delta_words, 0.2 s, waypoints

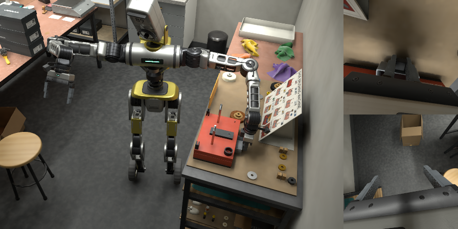R -494 879 1057, -18 82 -54, -95 0 31, 110. L 437 1193 1069, 0 100 0, -30 0 -95, 23. Base. Camera 1232, 2 67 74, 100 -3 0

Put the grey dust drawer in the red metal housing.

R near 1 tipaway 0 L left 34 away 12 tipaway 0 close 10 B500500500
